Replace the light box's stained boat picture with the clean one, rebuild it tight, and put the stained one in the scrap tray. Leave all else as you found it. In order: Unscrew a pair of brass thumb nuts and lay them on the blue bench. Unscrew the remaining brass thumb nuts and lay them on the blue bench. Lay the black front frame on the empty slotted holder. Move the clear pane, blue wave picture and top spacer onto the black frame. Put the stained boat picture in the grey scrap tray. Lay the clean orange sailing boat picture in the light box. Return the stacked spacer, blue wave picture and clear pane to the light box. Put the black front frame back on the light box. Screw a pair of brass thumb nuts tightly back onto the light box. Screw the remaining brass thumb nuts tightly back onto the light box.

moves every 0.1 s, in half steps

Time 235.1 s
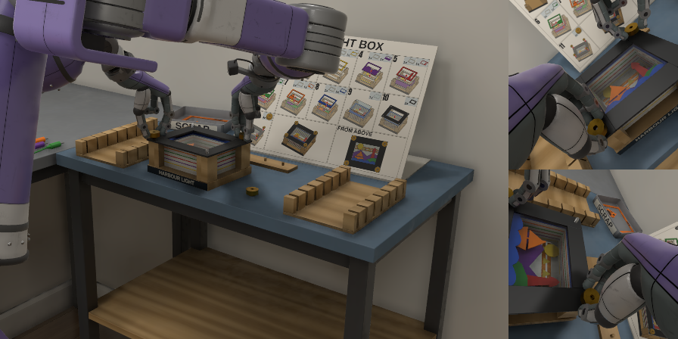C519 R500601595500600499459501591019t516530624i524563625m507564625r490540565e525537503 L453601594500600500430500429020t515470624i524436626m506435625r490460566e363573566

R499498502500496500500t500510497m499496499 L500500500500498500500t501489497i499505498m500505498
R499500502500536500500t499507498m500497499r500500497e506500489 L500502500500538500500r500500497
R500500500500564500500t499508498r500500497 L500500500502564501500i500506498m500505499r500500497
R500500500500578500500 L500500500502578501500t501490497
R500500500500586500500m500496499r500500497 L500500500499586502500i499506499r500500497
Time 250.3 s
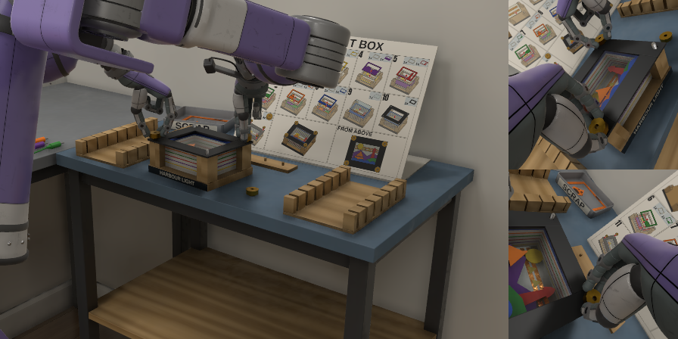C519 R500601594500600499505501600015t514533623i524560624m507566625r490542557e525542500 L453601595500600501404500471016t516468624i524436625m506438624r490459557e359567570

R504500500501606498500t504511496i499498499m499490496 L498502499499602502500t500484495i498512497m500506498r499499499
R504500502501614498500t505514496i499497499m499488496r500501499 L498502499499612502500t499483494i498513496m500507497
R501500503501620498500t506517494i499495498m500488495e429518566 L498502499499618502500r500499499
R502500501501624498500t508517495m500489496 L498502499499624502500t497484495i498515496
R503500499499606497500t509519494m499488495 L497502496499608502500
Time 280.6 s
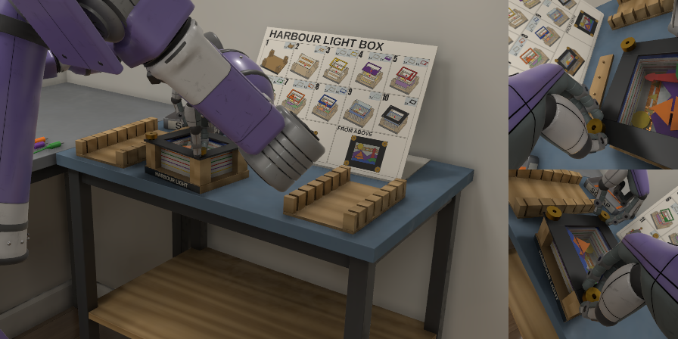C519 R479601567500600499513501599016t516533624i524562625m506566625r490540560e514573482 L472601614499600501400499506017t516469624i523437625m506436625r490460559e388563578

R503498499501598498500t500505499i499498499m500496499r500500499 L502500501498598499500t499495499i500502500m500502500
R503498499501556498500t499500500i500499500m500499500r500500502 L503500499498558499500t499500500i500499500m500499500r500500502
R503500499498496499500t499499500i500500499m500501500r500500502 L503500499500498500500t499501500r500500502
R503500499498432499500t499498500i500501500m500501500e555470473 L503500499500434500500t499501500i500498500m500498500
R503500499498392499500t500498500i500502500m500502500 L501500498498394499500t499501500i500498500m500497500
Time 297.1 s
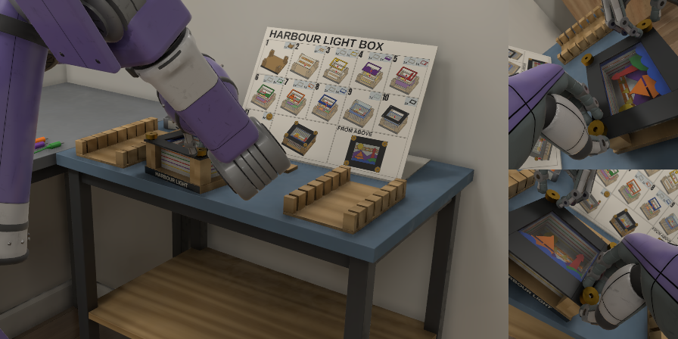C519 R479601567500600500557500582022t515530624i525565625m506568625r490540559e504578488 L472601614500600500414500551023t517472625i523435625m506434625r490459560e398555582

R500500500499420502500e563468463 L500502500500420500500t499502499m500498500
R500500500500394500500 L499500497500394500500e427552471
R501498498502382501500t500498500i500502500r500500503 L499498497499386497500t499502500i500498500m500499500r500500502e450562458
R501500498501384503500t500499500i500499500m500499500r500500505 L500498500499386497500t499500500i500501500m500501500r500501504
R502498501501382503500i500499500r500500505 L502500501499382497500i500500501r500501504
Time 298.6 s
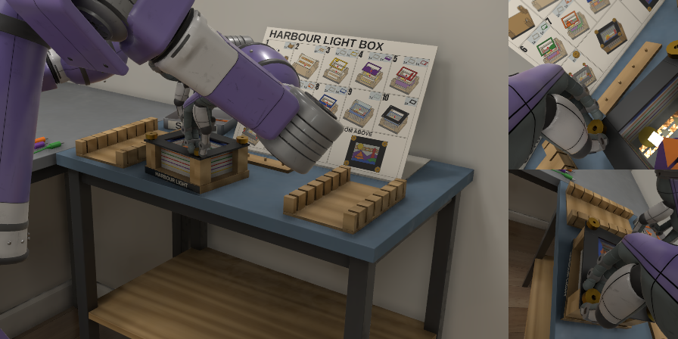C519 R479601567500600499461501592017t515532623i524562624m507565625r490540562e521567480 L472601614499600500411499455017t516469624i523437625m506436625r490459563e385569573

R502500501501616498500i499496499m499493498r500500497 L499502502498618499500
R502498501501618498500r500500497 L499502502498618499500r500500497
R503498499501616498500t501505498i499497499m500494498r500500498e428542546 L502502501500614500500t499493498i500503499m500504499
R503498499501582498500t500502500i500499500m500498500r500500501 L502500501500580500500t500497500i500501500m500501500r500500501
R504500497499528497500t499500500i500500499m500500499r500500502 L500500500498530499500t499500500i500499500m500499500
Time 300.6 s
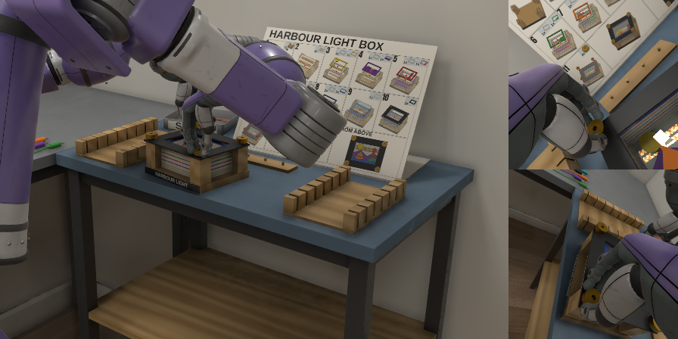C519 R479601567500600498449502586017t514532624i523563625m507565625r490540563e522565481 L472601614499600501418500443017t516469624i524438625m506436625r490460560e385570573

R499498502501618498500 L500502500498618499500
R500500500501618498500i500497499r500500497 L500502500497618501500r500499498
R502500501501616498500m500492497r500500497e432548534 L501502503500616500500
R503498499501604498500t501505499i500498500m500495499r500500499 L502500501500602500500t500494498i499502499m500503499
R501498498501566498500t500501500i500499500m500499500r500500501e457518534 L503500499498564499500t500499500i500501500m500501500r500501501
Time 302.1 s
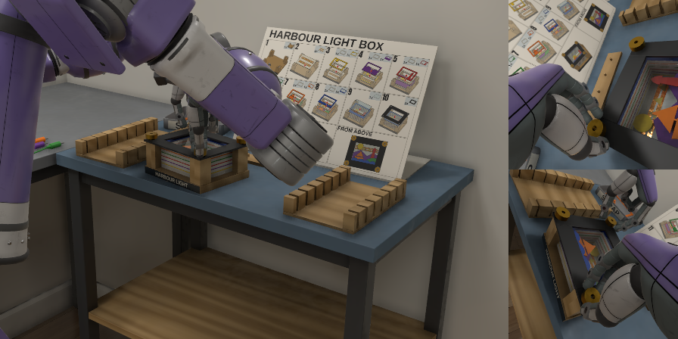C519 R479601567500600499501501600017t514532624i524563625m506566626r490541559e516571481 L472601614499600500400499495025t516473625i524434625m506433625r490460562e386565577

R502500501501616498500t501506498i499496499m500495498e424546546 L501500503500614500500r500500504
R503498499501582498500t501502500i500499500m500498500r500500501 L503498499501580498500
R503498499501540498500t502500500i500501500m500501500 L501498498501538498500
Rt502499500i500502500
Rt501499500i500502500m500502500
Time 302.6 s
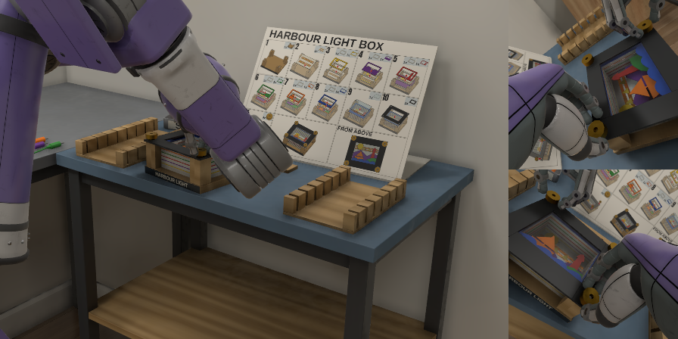C519 R479601568500600500557500582020t514531624i524565626m506567626r490541560e505578488 L472601614501600500414501552026t515474625i524433625m506433625r490460566e398556581

Rt500498500i500502500m500503500
Rt500498500i500502500
R500500500500492500500t500497500i500501500m500501500r500500501 L500500500500492500500
R500500500500450500500t501498500m500499500r500499503 L500500500500452500500
R500500500500406500500t501498500r500499505 L500502500500406500500
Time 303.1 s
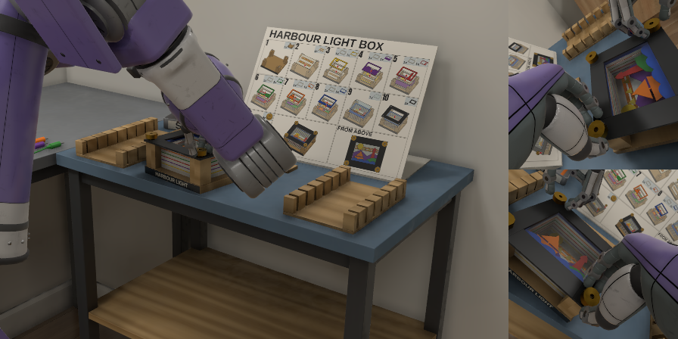C519 R479601568500600499544501590026t514528624i524567626m506569626r490541561e508576486 L472601614500600500408500539026t515474625i524433625m506433625r490460566e395559581

R501500498499386502500m500498499e581448459 L501500498500386500500
R503500499499384502500r500500503 L503498499499386497500
R504498500501384503500 L503498499499386497500e486544463
R502498501500386504500t500501500i499498500m500498500r500500501 L503500499499386497500t500497500i500501500m500501500
R502496501503422504500t500505500i499494500m500495500r500500501 L502498501501420498500t500494500i500504500m500505500
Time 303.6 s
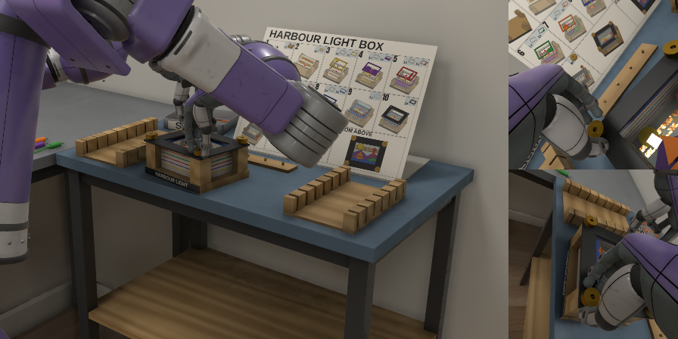C519 R480601567501600499445502584025t515527624i524567626m506567625r490540565e524562482 L472601614500600500420500440026t515474625i524433625m506433625r490460566e385571572

R501498503503466504500 L500500500500466500500
Rt500504500i500499500m500500499 L499500502500492500500t500499499i500504500m500505500
Rt501503499i500498499m500498499 Lt500495499i499500500m500501500
Rt501511497i499494498m500495498r500500497 Lt501487496i499503499m500504498r500500498
Rt502517494i499490497m500491497 Lt502480494i499506498m500506497r500500497
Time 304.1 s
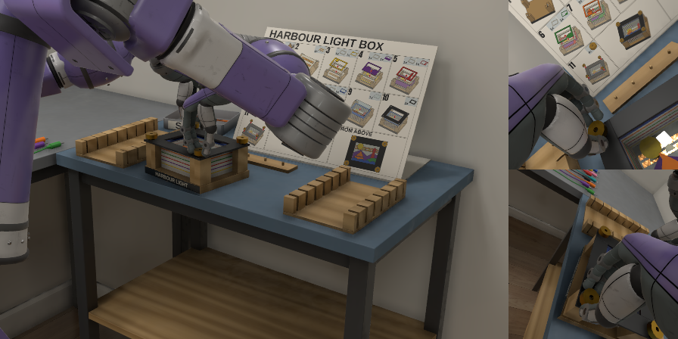C519 R480601568500600500434500575018t515531624i524564626m506565625r490540566e524561483 L472601614500600500430501428019t515471625i523437625m506437625r490460565e387572570

Rt502517494r500500497 Lt502478493i499507498m500508496
R500500500500504500500t502518494i499490497m500490497r500500497 L502500501500504500500i499507497r500500497
R498500499498538499500i498490497r500500497e483532484 L503500499499540502500i499507498r500500497
R498500499498582499500 L503500499499584502500
R500500500500608500500r500501497 L500500500500608500500t501482494i499506498r500500497
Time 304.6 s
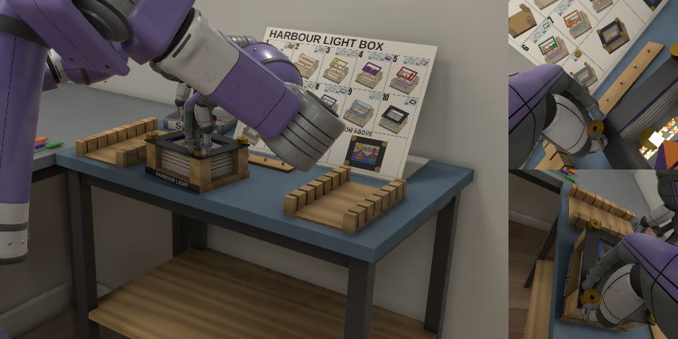C519 R479601567500600499457501590016t512532624i524562625m507564625r490540561e521566481 L472601614499600500412499452016t516469624i524437625m506437625r490460560e385569574

R502500501501616498500 L499502502500614500500t501481494i499508498
R502500501501618498500t508518494m499490496r500501497 L499502502500616500500m499509497r500499497
R502500501501624498500e421548546 L500502500500622500500
R502498501501594498500t512517494r500501498 L501500498500592500500t498483494i498509497
R500498500499546497500 L501500498500546500500t496486495i498508497m501507497r499499499
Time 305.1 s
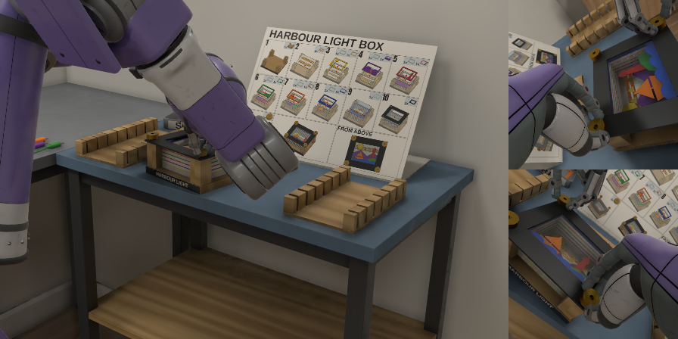C519 R479601568499600500553500585015t510532623i524561625m506563625r490542557e506578486 L472601614500600500412500547014t520467624i524437625m505438625r490459557e397556582

Lt494484495i498509497m501507497
Rt512518494i498493497r500501499 Lt493484494i499510497r499499499
Lm501508497r500499499
Rt510515496i498494498m499492497 Lt494487496i499508498m501506498
Rt503506499i499498500m500497499 Lt498495499i499503499m500502499
Rt499500500i500501500m500501500r500499501 Lt500501500i499499500m500499500r500501501
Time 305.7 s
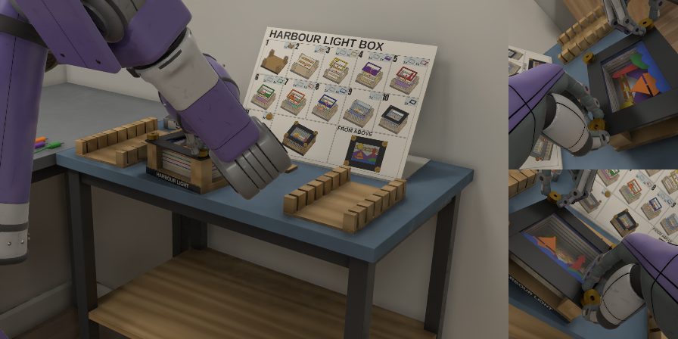C519 R480601567500600499557500582016t511531624i524561625m506564625r490543556e504578488 L472601614500600500414500552015t520467624i524436625m505438625r490457556e398555582

Rt499499500i500501500 Lt500501500i499499500
Rt500499500i500502500m500502500 Lt500502500i500498500m500498500
Rt500498500i500502500m500502500 L500500500t500502500i500498500m500497500
Rt501497500i500504500m500504500 Lt500504500i500496500m500496500
Rt501497499 Lt500503500i500497500
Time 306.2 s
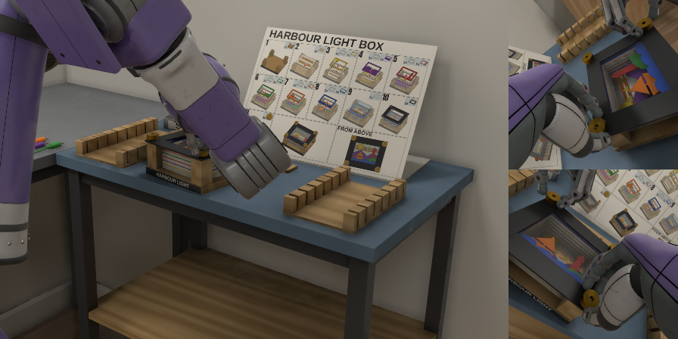C519 R480600567500600499557500582023t510528624i525564625m506567626r490542556e504578488 L472601614500600500414500552022t520470624i524432625m505434625r490458557e398555582

Rt502498500i500504500r500499502 Lt498504500i500499500r500501503
Rt503499500r500499505 Lt497503500i500501500m501499500r500501505
Rt503499501i499502500r500499505 Lt496502500r500502506
R501500498r500499506 L503500499t497501500r500501506
R502500496500496500500t502499501r500499505 L505500496500494500500t498501500m501499500
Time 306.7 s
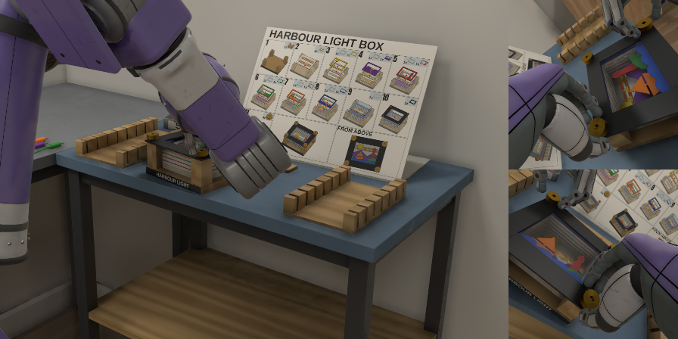C519 R480600567500600499557500582028t514525624i524568625m506569625r490541562e504578488 L473601614500600500414500552027t517474624i524432625m506432625r490460563e398555582

R502502496500458500500 L504500497500458500500r500499503
R501502498499414502500t501501500i500499500m500498500r500500502e568466457 L501502498500414500500t499499500i500501500m501501500
R501500498499390502500t501505499m500497499 L499500497498390499500t499496499i500502500e428552469
R501498498501384503500t500502500m500499500 L502498496499386497500t499499500i500501500m500500501e457562457
R502498501503416504500t500505500i500496500m500495500 L502498501499416497500t500496500i500505500m500504500
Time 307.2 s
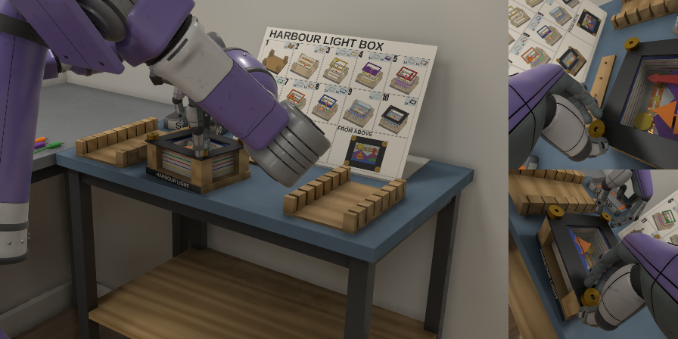C519 R480601567501600498489502599024t515528624i524568625m506567625r490540566e519569480 L473601613499600500402499482025t515473624i524433625m507432625r490459566e386566576

R502498501503462504500i500496500 L502500501499462497500t500501500m500505500
Rt500504500i500496500m500495500 Lt500501500i500505500m500506500
Rt500502499i500499500m500499499 L500500500500500500500t500495499i500501499m500501499
Rt501514496i499495498m500494497r500500498 Lt501483496i499505498m499505497r500500498
Rt503525491i498490497m499489495r500500497 Lt503472491i498510496m499510495r500500497
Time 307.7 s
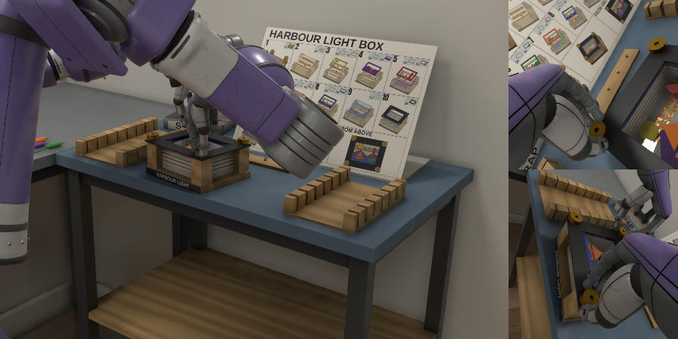C519 R480601567500600500472500596019t515530624i524564625m506564625r490540566e521567479 L473601614500600500406500466019t515472624i523438625m506438624r490459566e385569574

Rt503529488i498487495m499486493 Lt503469488i498513496m499512495
R500498500500502500500t503519493i499491497m499490496r500500497 L503500499500502500500r500500497
R500500500498534499500t503520493i499490497m500489496r500500497 L503500499500534500500i498514495m500513494r500500497
R500500500499578497500t503523492i498489497m500487495 L500502500499578502500
R499500502501608498500t504521492i498490497m500488495r500500497 L499502502499608502500r500499497
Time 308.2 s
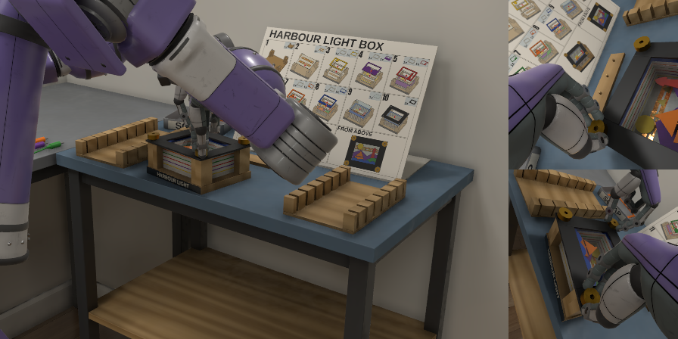C519 R480601567500600499498501600016t512532624i524562625m506564625r490540561e518570480 L473601613500600500400500491015t518468624i523438625m506438624r490459561e387565577

R501500503501622498500t506524491i498489496m499486494 L500502500500620500500t499474489m499512495
R504498500501592498500t507521493i499494498m499487495r500501497 L499500497501590498500t495474490m499510496r500499497
R505498498501546498500t508519493i499498499 L499500497500546500500t491475490i498516494m500509496
Rt510521492i499498499m499484493r500501498 L498500499502512501500
Rt510522492i498496499r500501499 Lt487478491m501507497r500499498
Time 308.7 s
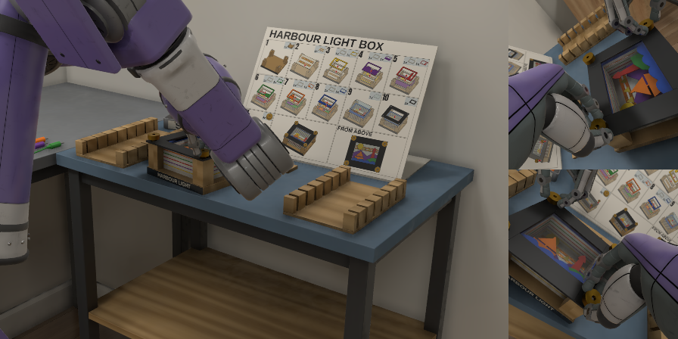C519 R480601567500600500557500582015t511533623i524559624m506565626r490541557e505578487 L473601613501600500414501551013t525467623i523437625m505441624r490458557e399556581

Rt510523492i498494498m499483493r500501499 Lt486480492i498515495m501506497
Rt509519494i498495499m500486495 Lt491484495i499512496m500505498r500499499
Rt503507498i500498499m500495498 Lt495494498i500505499m500502499r500500501
Rt500499500i500501500m500501500r500499500 Lt501500500i500500499m500500499r500501501
Ri500502500m500501500 Lt501501500i500499500m500499500r500501501
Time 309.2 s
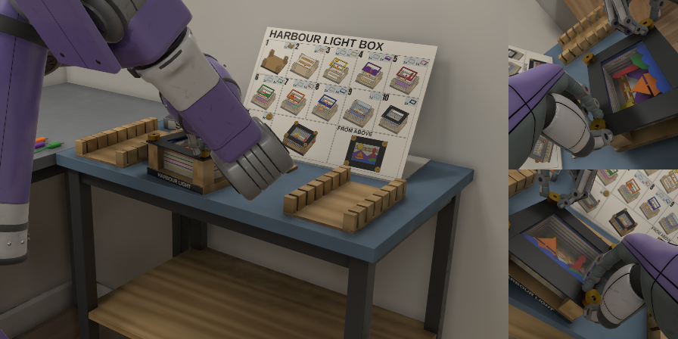C519 R480601567500600500557500582016t510532623i524560624m506566626r490542556e505578487 L473601613501600500414500551015t524468624i524435625m505440624r490457557e399557581

R500500500t501499500i500503500m500502500 Lt500502500i499499500m500498500
Rt501499500i500503500m500502500 Lt499502500i500498500m500498500
Rt501494500i500506500m500505499r500500501 Lt498506500i500496500m500494500r500500501
Rt503492500i500509500m500505499r500499505 Lt494508501i500493500m501490501r500501505
Rt504493501i500508501m500503500 Lt493506500i500495500m501492501r500502506
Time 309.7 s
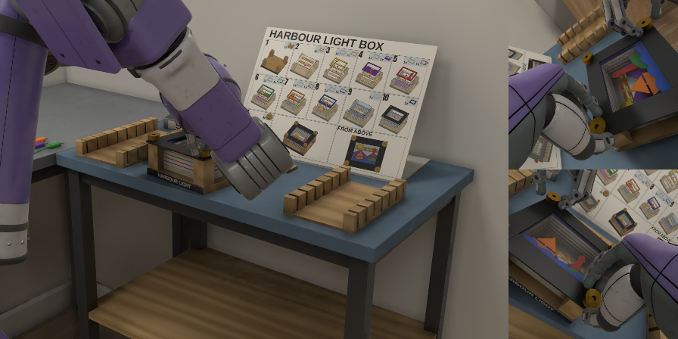C519 R480601567500600500557500582028t511526624i524567624m506571625r490541558e505578487 L473601613500600500414500551027t523474624i524430625m505433624r490458558e399556581

Ri500504501r500499506 Lt493504500i500498500r500501506
R500498500m500499500r500500505 L500496500i500501500r500501504
R500482500t501500500r500500504 L500482500t497501501r500500503
R500462500t501499500i500502500m500501500 L498464499t498503501i500498500m500497501
R499446488t501493500i500507500m500507500r500500501 L487446495t499508500i500492500m500491501
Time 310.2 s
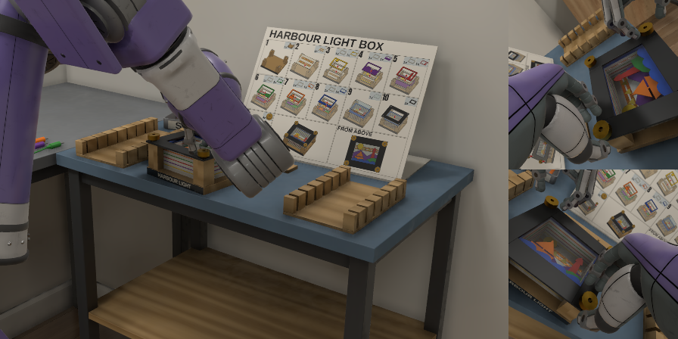C519 R480597567500600500557500582034t514522624i524571625m506572625r490540565e505577488 L473597613500600500414500551035t516478625i523428625m506429625r490460565e398556582

R498436470t500487500i500513500m500513500r500500501e514482512 L472434489t499512500i500487500m500487501
R498432456t500489500e517482507 L458434485
R498432452e539462512 L453434482
R499442454e571424515 L455444483
R501458464e574412514 L466458487
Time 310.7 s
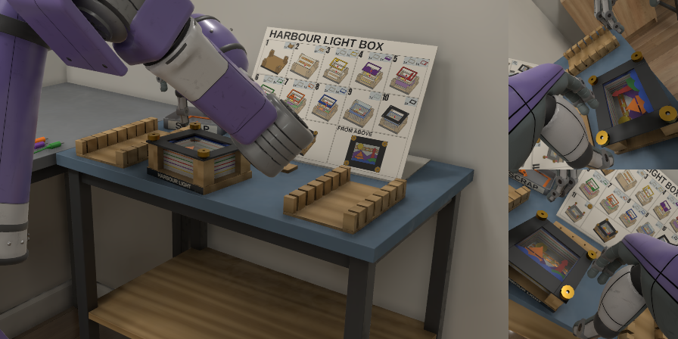C519 R479580557500600500557499582059t515510625i524584625m506584625r490540566e514568491 L463580610501600501414500551059t515490625i523416625m506416626r490460566e387554584

R501474476e550434508 L480474491
R501490489e520472504
hold
R500500500
hold
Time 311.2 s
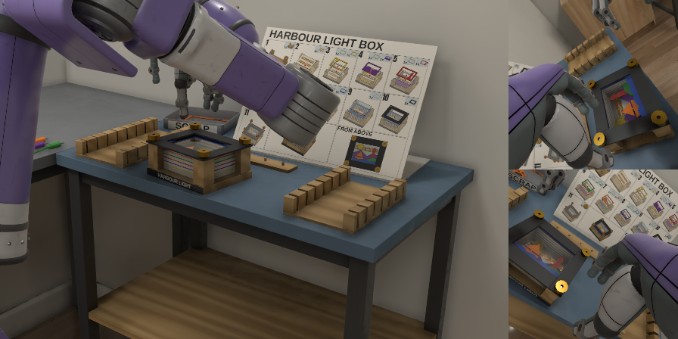C519 R480577554500600500557500582060t515510625i524584625m506585625r490540566e521559492 L460577609500600500414500551060t515490625i523416625m506416626r490460566e385553584

L500500500
hold
hold
hold
hold
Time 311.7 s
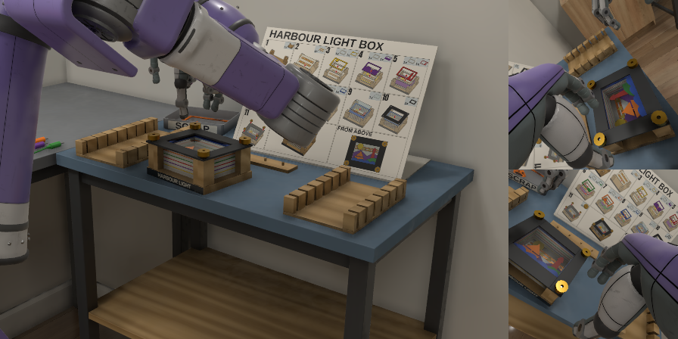C519 R480577554500600500557500582060t515510625i524584625m506585625r490540566e521559492 L460577609500600500414500551060t515490625i523416625m506416626r490460566e385553584

hold
hold
hold
hold
hold
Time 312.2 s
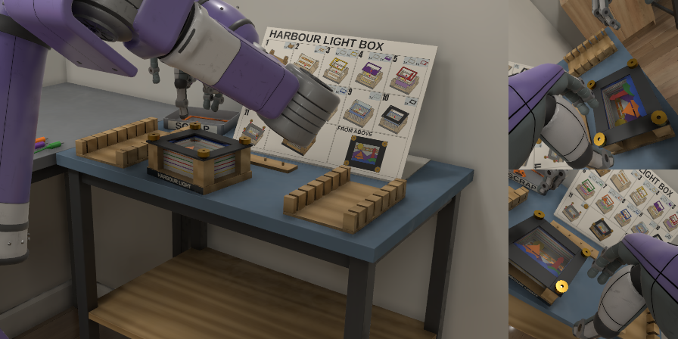C519 R480577554500600500557500582060t515510625i524584625m506585625r490540566e521559492 L460577609500600500414500551060t515490625i523416625m506416626r490460566e385553584

done
